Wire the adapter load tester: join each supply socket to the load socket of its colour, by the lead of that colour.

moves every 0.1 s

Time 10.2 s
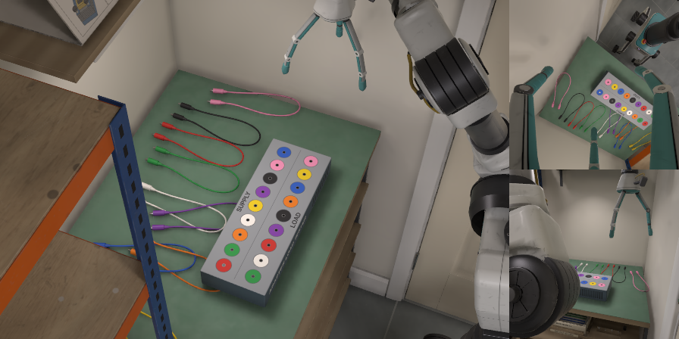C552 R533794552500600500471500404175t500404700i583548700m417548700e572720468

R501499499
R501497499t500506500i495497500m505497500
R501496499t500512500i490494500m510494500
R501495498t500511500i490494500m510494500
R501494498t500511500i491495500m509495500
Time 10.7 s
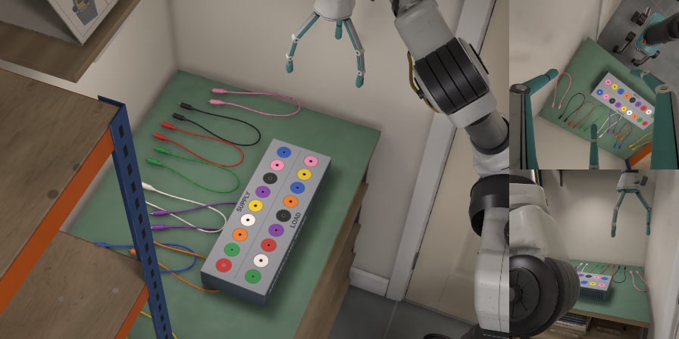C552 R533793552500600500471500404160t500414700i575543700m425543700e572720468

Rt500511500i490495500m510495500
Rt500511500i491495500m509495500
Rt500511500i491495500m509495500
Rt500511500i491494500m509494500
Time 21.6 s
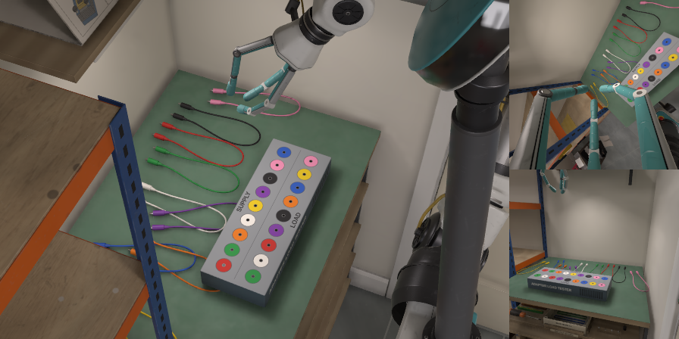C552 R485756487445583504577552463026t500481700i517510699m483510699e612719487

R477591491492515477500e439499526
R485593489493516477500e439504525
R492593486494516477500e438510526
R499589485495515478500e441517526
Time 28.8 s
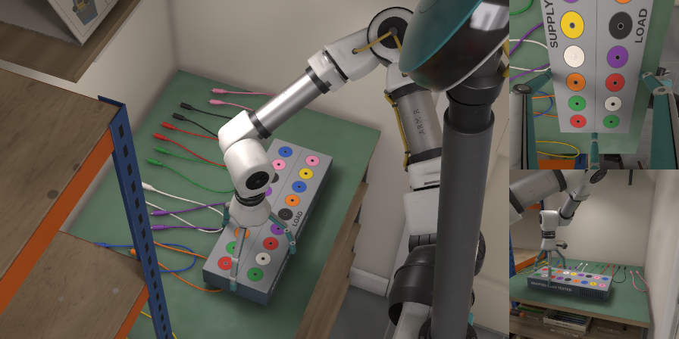C552 R490857472499600497561498420168t500410700i577549700m423546701e559741512

R503485502495501502500
R504486501
R506487500496499502500
R509488498497498502500
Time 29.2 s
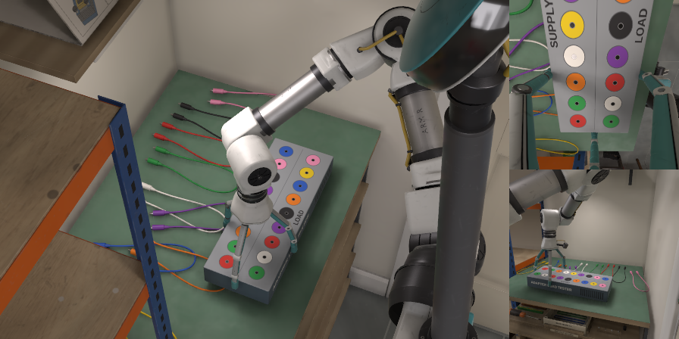C552 R491856472498600495561498421167t500410700i576550700m423545701e562741513

R511488497497497501500
R513489496497497501500
R513489496497497501500
R513489496497496501500
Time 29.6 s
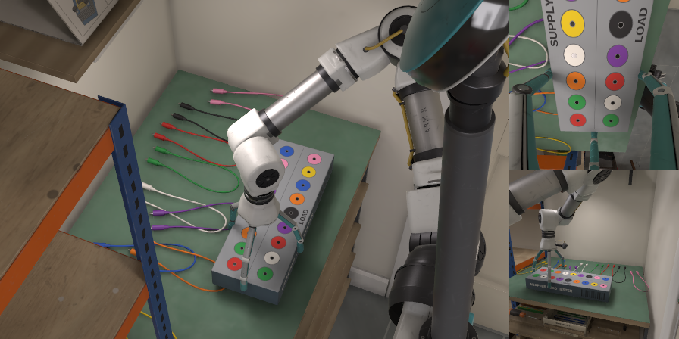C552 R494856470498600496565498424166t500410700i576550700m424544702e565742513

R513489496497496501500
R512489496497497501500
R510482497497497501500e522510508
R508483497e518509506
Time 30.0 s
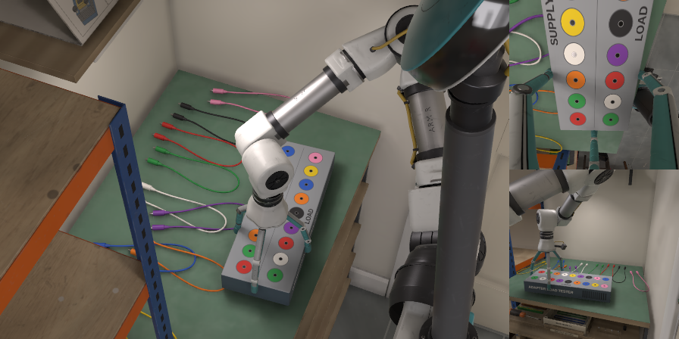C552 R498856469499600495570498428163t500411700i575551701m427543703e568742514

R506486498499499500500e513507505
R503493499500500500500e504502501
R501495499501501500500e499499499
R500495499501501500500e497498498
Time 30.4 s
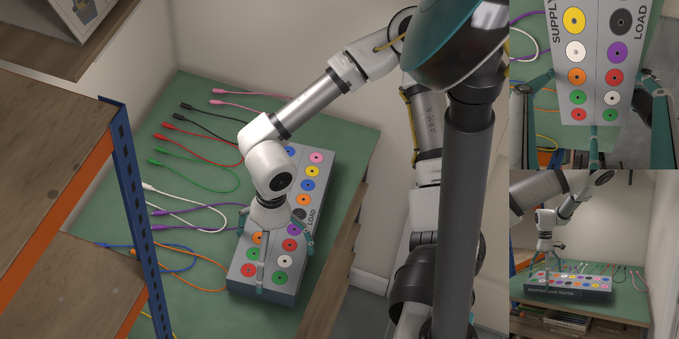C552 R500856468499600496571498430160t500412701i572552701m429541704e568743514

R500495499501502500500e497499499
R500497499502501499500e495499499
R500499498
R500501498503501499500
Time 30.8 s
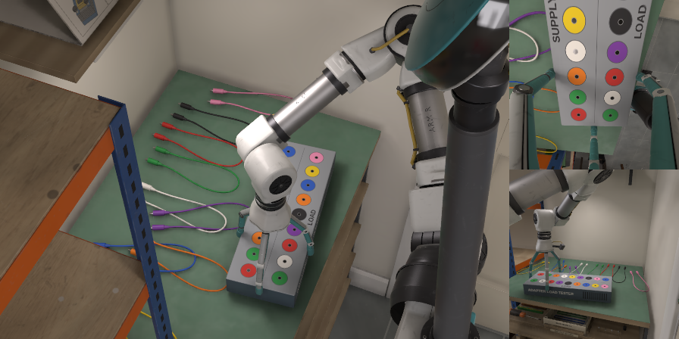C552 R500857468499600497571499430160t500412701i573552701m430540704e566742513

R499502498
R500502498503501499500
hold
R500502499
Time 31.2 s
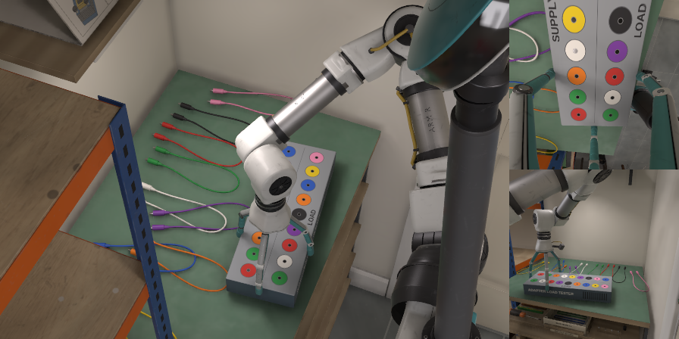C552 R500857468499600497571499429159t500412701i574551701m431540704e565741513

Ri443460503m551470500
hold
R500509498t500533505i457470505m538477502
R501506499501500500500t500511503i486490504m513492503
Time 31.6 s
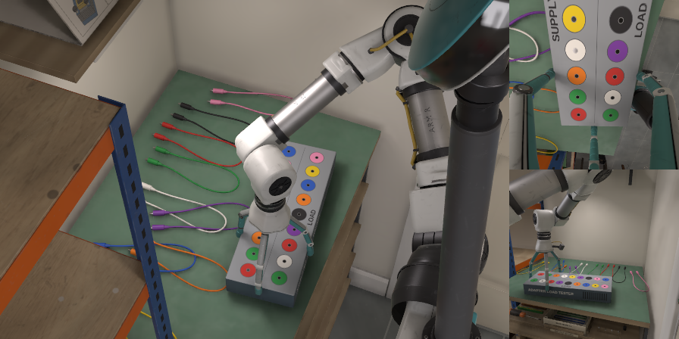C552 R499857468499600498571499429160t500412701i574552701m431540703e564741513

R501501499500500500500t500499500i500500501m499500500
R502499500t500499500i500500501m498501500
R502498500t500501500m500500501
R502493499t500501501m500500501
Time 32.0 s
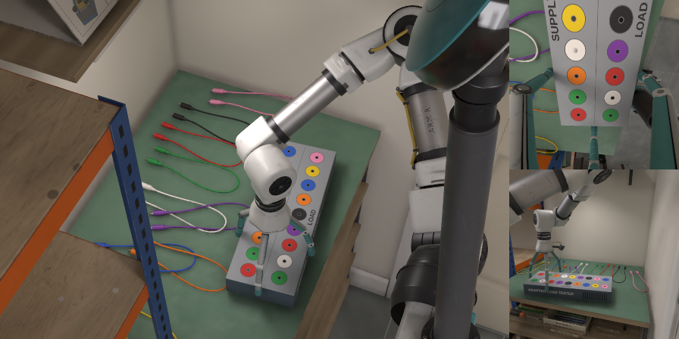C552 R500857468499600497571499429165t500409700i576554701m428541704e565742513

R501486499t500498501i502500499m498502500
R501475499t500489497i512501495m487508495
R501466499t500488495i515500493m485509493
R500454498501500500500t500493496i509499496
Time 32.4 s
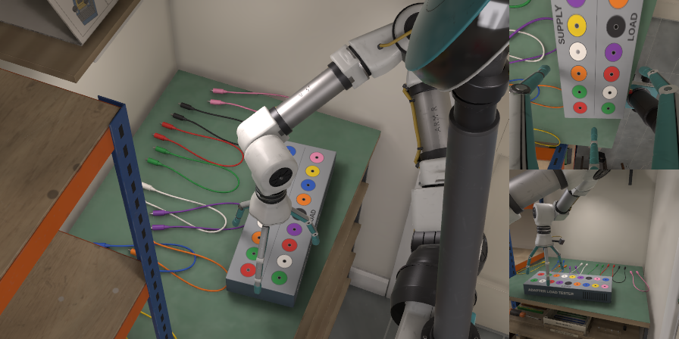C552 R500849468499600497571499429175t500398696i588553695m415549698e569740513

R500445498i502498500m495503497e520488494
R500438498502500499500m498501499e520486493
R500438498e518487492
R500445498e515488492
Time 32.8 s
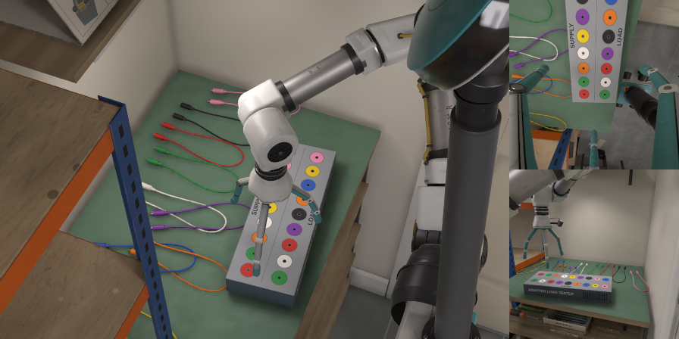C552 R500828468500600499571500429175t500398696i588552696m412551697e575734510

R500456498e512491494
R501472499m499500499e507496497
R501486499501500500500e503499499
hold
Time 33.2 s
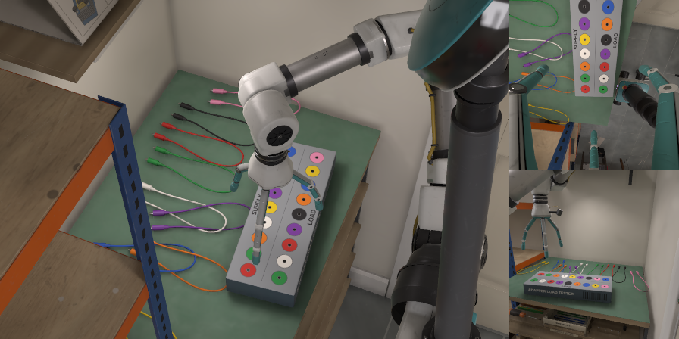C552 R500819468500600500571500429175t500398696i588552696m412551696e578731508

hold
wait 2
Rt500502501i499499501m501499501
Rt500504502i497498502m503498502
Rt500505503i496497503m505498503
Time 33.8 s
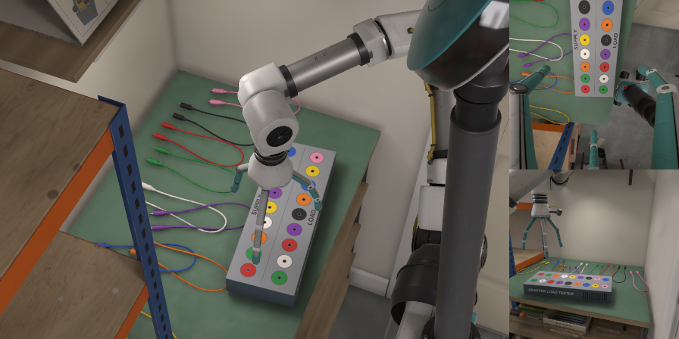C552 R500819468500600500571500429175t500401697i586550698m413550697e578731508

Rm504498503
hold
Rt500501501
Ri499500500
hold
R503499504501501500500t500506500i495497500m505497500
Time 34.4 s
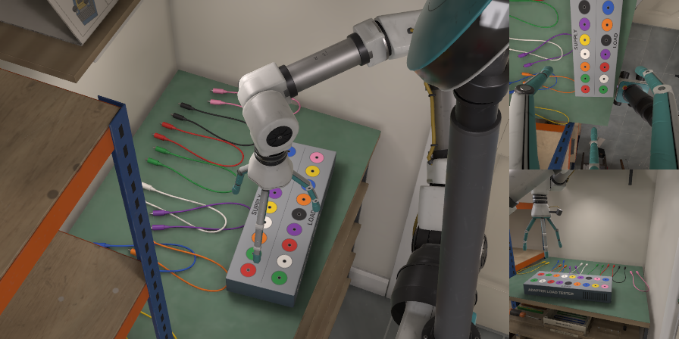C552 R500819468500600500571500429175t500404700i583548699m417548700e578731508

R506499513504502499500t500511500i490494500m510494500
R512498527508503499500t500511500i490494500m510494500
R518496540513505499500t500511500i490494500m509495500
R526494554516508499500t500511500i490494500m509495500e530509504
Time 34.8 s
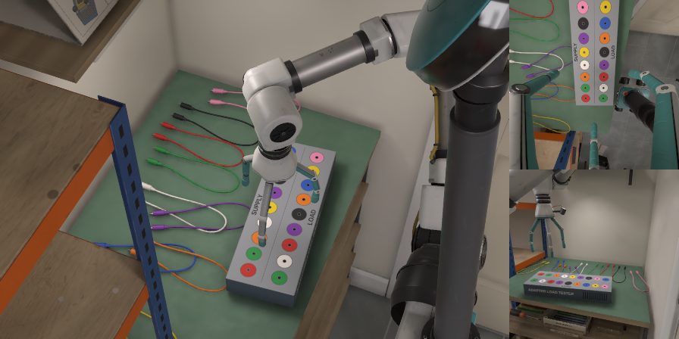C552 R503819477501600508568505427151t500418700i570541700m429541700e582731508

R532490566519511499500t500510500i490494500m509495500e536512504
R538487574521514499500t500510500i490494500m509495500e541516504
R542484576521517499500t500511500i490494500m509495500e543519503
R546481575520520500500t500510500i490494500m509495500e545524503
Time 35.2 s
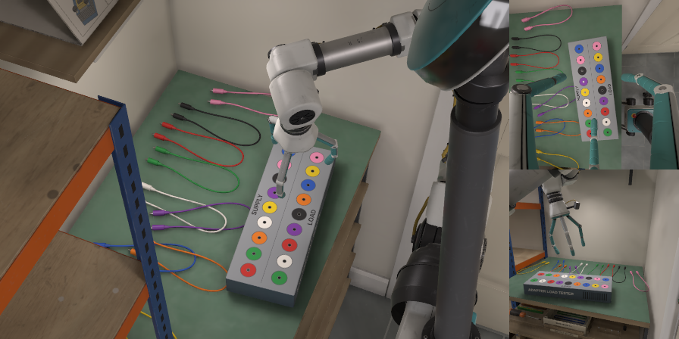C552 R515815503504596529557522421121t500433700i557533700m441534700e596736509

R550479572519524502500t500510500i490494500m510494500e547522499
R552479566516526504500t500511500i490494500m510494500e550513490
R554480557512527507500t500511500i490494500m510494500e552502479
R551482543506525509500t500511500i490494500m510494500e552506478
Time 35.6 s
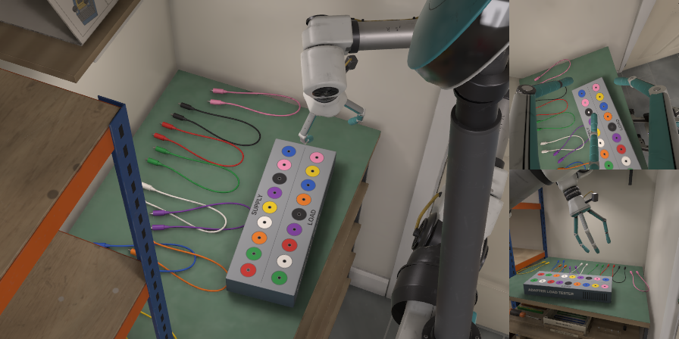C552 R531809525510590543534537414095t500446700i545526700m453527700e614742506

R544486526499521512500t500511500i490494500m510494500
R535493506492515514500t500512500i489494500m510494500
R526498489486507516500t500512500i489494500m511494500
R519501475481500519500t500513500i489494500m511494500e551527473
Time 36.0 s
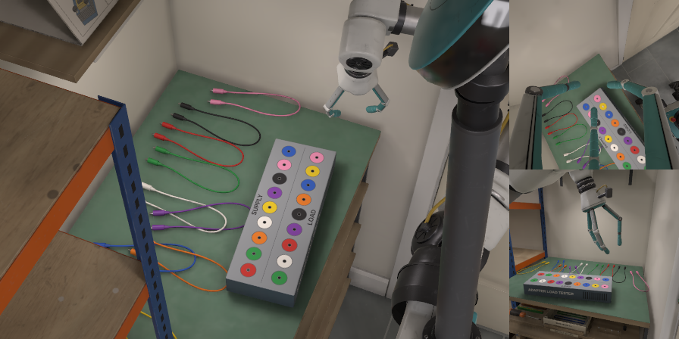C552 R546806533504593536506535407060t500464700i530517700m468519700e631749500

R513504463477494523500t500513500i489494500m511494500e555526464
R505505456475490529500t500513500i490495500m511494500e555535461
R495505454475486534500t500506500i495497500m505497500e550551466
R482504458477482537500t500504500i497498500m505497500
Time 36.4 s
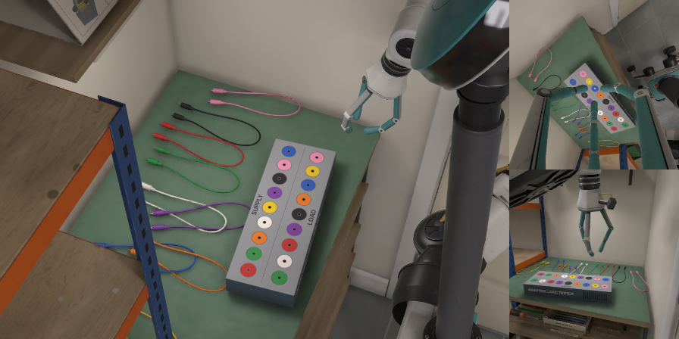C552 R546808517471595507509510401030t500479700i518511700m481511700e650761488

R468504466480478539500i499499500
R452508477487473536500
R436514487496468531500
R422523495506463521500e451533559
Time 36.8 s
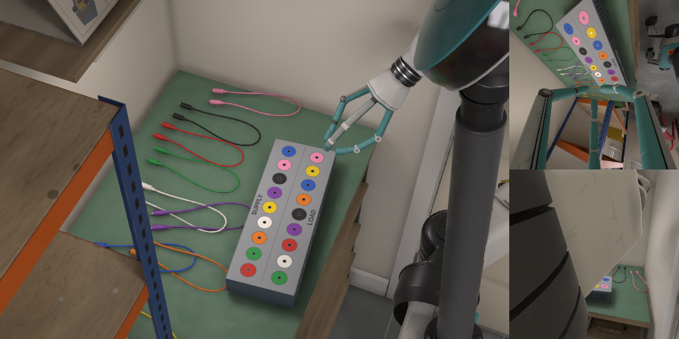C552 R530809506437573476537502407026t500481700i517510700m483510700e654781489

R414530497515461511500e428518572
R410533497523461502500e405508576
R410533495529462495500
R409529492533463491500
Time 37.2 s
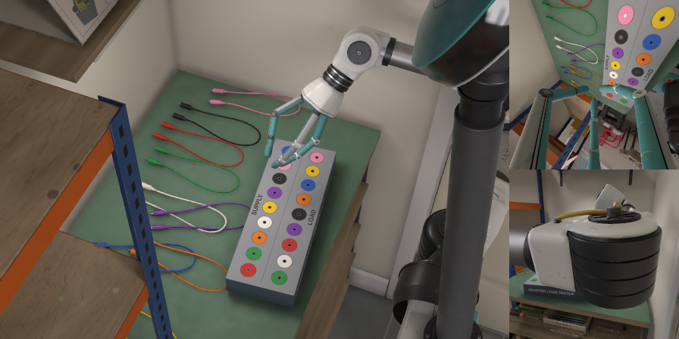C552 R500821505446576464575523438026t500481700i517510700m483510700e624786515

R409525490536464489500
R414520488533470490500e376501526
R423516489525480493500e396497510
R434517491518488495500e420496501
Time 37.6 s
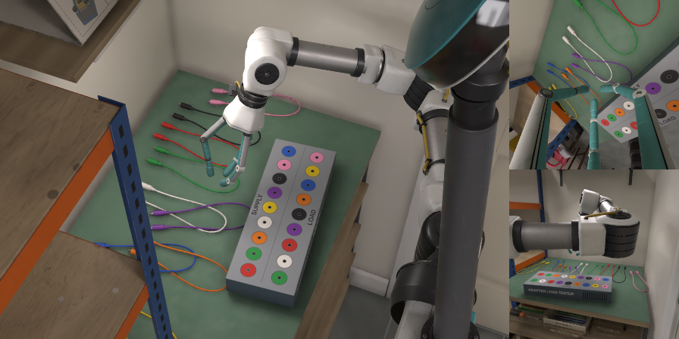C552 R471831503468592479594528481026t500481700i517510700m483510700e580786526

R441522494515490497500
R447532497515490497500
R451541500514490497500
R460544502512492497500
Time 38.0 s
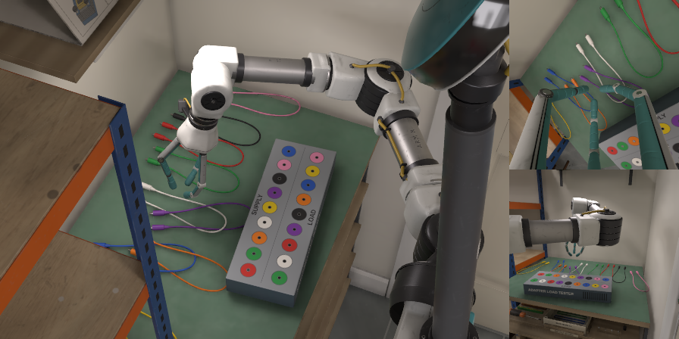C552 R451841503475596492597525497026t500481700i517510700m483510700e556786524

R469544504509494498500
R476538504506496499500
R483530504
R490519502
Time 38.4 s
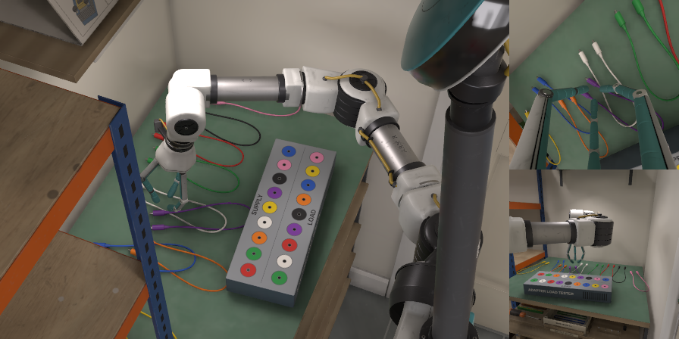C552 R441856505477597498597523505026t500481700i517510700m483510700e546790521

hold
R499502499
hold
hold
hold
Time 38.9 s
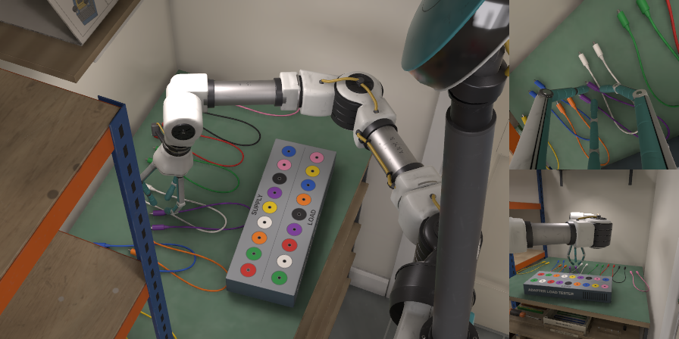C552 R440858505477597498597523505026t500481700i517510700m483510700e545791521

R499512499500499500500
R498524499500498500500
R497528499
R498521499500498500500
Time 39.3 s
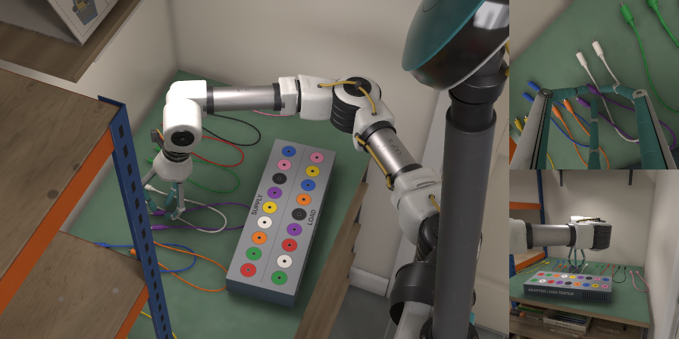C552 R439865505477597498597523507026t500481700i517510700m483510700e544794520

R497510499
R498508499501500500500t500499500
R498507500500501501500
R500506500500500502500
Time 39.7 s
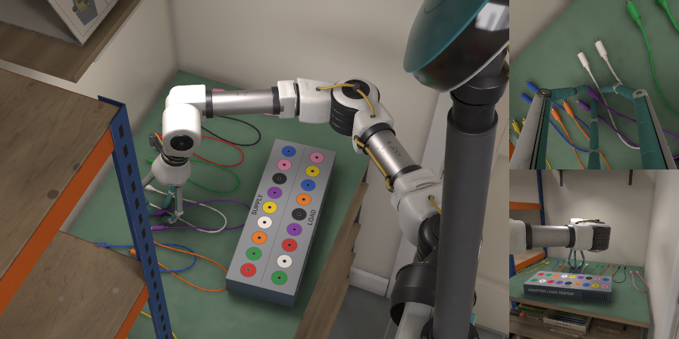C552 R438866505475597498597525508026t500480699i517510700m483510700e544795520

R501505500500500503500
R501505500500500504500t500499501i498499500m502499500
R500505500500500506500t500503499i495497498m506497498
R499506500500500508500t500507498i491495497m510494497
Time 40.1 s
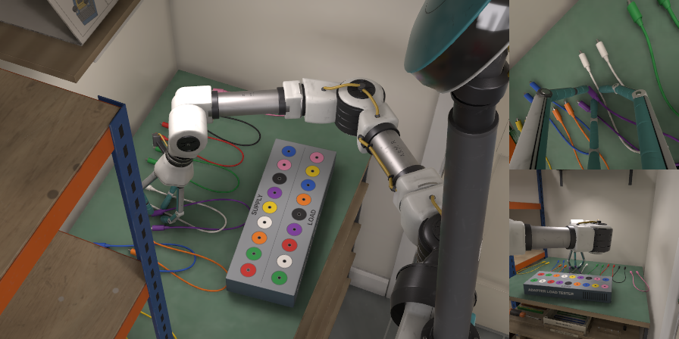C552 R437867505470595497595530508022t500481699i514508699m486508699e547796521

R499505500499500510500
R499504499499500511500
R499503500499500511500t500504500i496498499m505497498
R499502499499500510500t500505500i495497499m506496498
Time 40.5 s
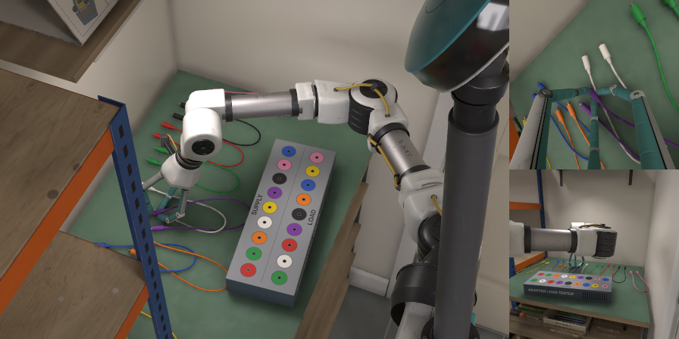C552 R436867505458590496590543507012t500485698i509506697m490506698e554798523

R500499499500500508500t500506499i493496498m507495498
R501494499500500506500t500508498i491495497m509494497
R501484499t500509497i490494496m511493496
R501475499e503490501
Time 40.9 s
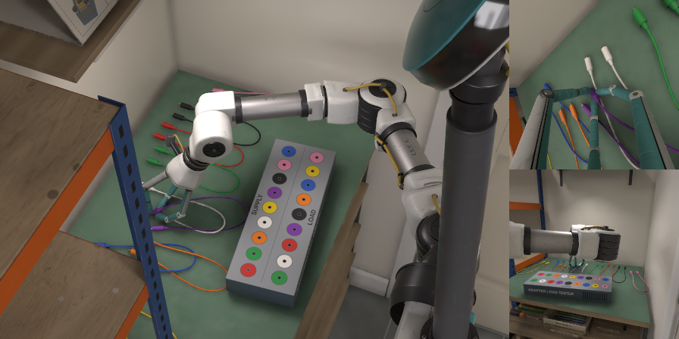C552 R435866505451587496587550507010t500487698i508505697m491506698e559799524

R501477498
hold
hold
hold
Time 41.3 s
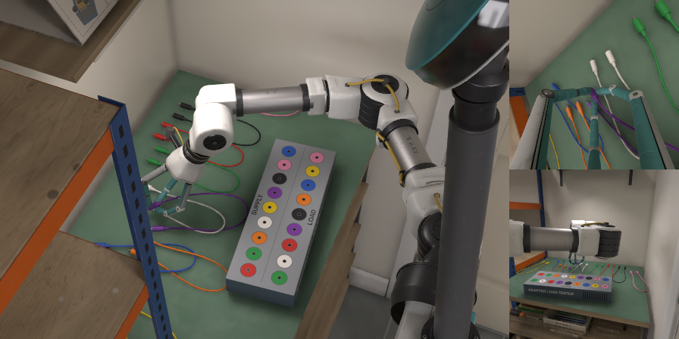C552 R435860505450587496586550507010t500487698i509505697m491506698e559796524

hold
R511490500t500510497i487493495m513492495
R522481501499501499500t500516494i480488491m521487490
R538468503494507493500t500517494i479488490m522487490
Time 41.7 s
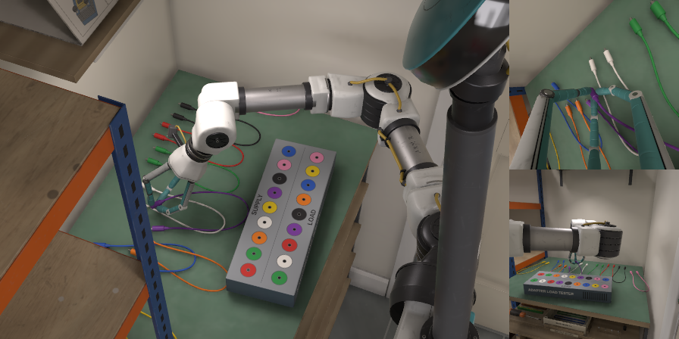C552 R438858505450587496587550507008t500487698i508505697m492505698e562795525

R548459503487514486500
R551455504482521478500
R551456504480526473500
R550460504481528470500m520487490
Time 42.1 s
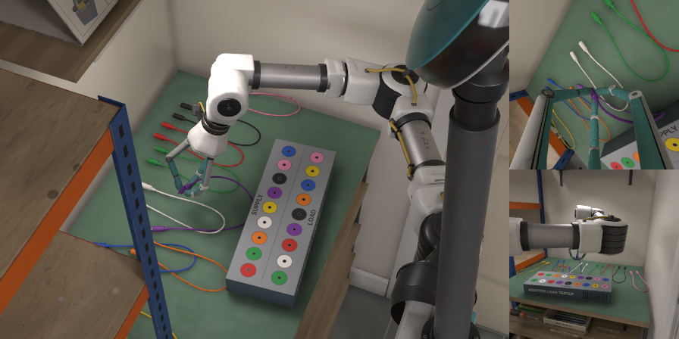C552 R456845507468594488593530480008t500488697i508504697m493505698e567790526

R550466504482529468500
R552474504485530467500
R555481504487530466500
R561489504490529466500e504494500
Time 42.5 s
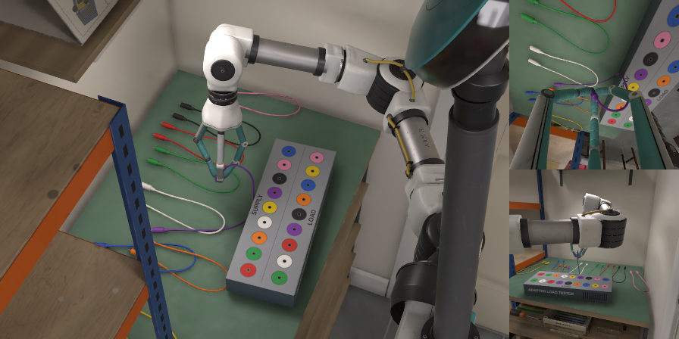C552 R476835508498597476583488446008t500488697i508504697m493505698e564786525

R565496505493526467500
R563506505496519475500
R555515503498511485500
R537521501
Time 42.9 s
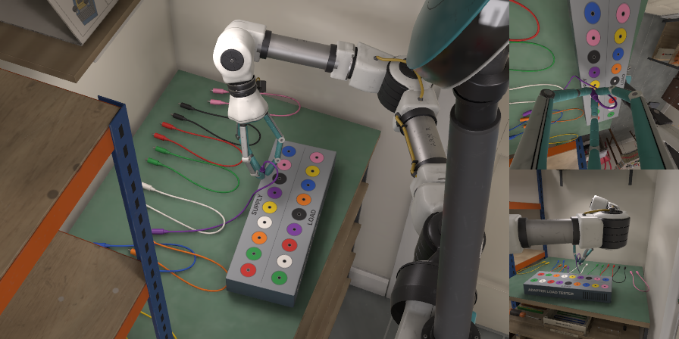C552 R499836509520592467559461429008t500488697i508504697m493505698e572786526

R521522500
R507515499
hold
R500501498
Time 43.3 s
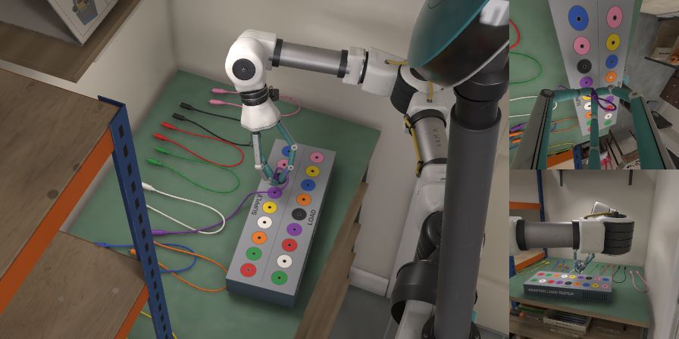C552 R504843510522592466557460429008t500488697i508504697m493505698e577788526

R500499498500500500500
hold
hold
Rm520486490
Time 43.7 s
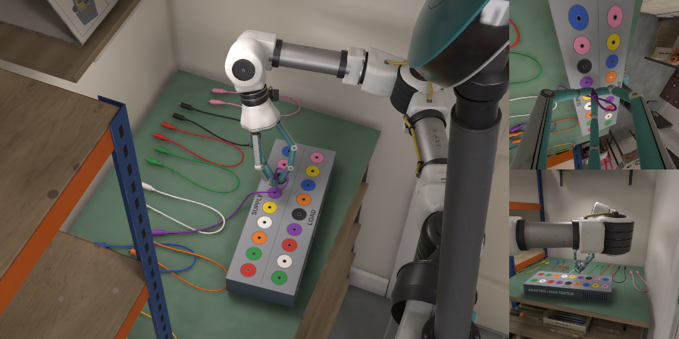C552 R504843509522591466557460429008t500488697i508504697m493505698e577788526

R501500499
R500507499501500500500
R499514499502500500500
R499516499
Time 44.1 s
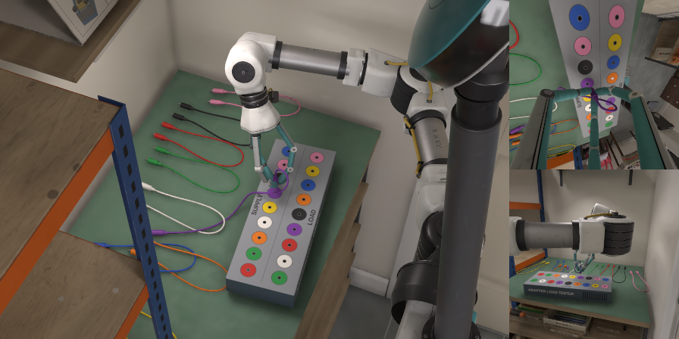C552 R504845510522592467557460428007t500488698i508504697m492505698e577788526

R499514499
R500512499
R500511499
R500508499
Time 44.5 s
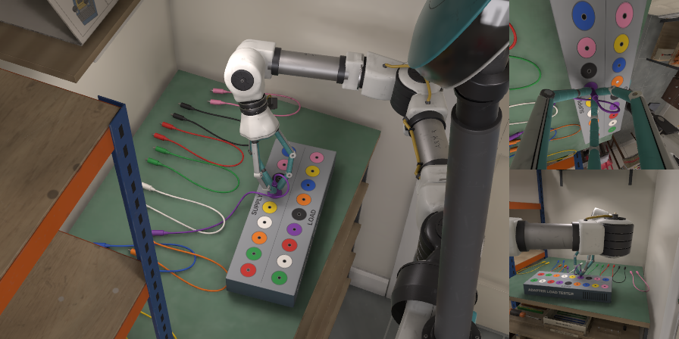C552 R503849510522592467557461428007t500488697i507505697m492505697e577789526

hold
hold
hold
hold
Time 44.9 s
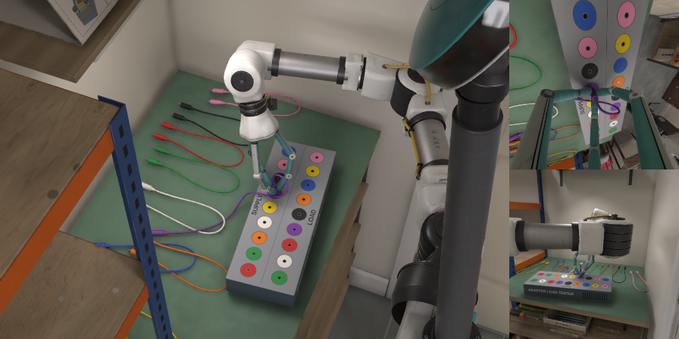C552 R503850510522592467557461428007t500489697i507505697m492506697e576790526

R501501499t500513496i484488493m517487492
R501499499t500508497i490492496m510491495
R501499499502500501500t500503499i497497499m504497499
R502498498505500503500t500500499i500501500m500501500
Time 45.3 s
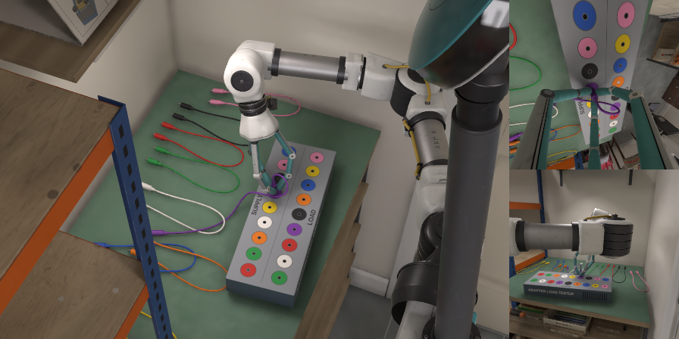C552 R503850510522592468557461428008t500488697i507505697m492506698e576790526

R503497496509500506500t500499500i501501500m499501500
R504495495513500509500t500498500i501501500
R504491493518500513500m499500500
R504488492521500514500
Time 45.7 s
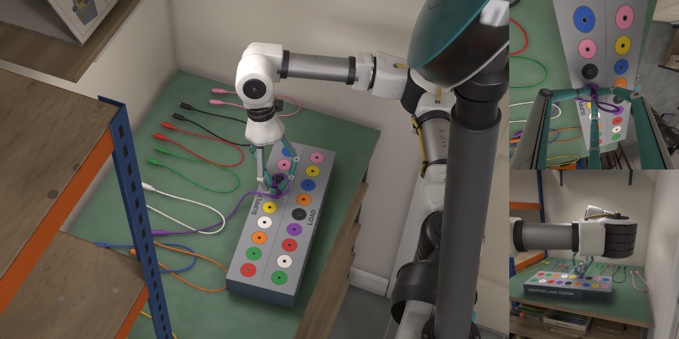C552 R504850510513597481560477424012t500486697i509507697m490507698e583788526

R504485492519500513500t500501500i501500500m499500500
R503484494513500509500t500499501i504501501m496502501
R502488496507500505500t500498501i505502501m495502501
Rt500497501i505502501
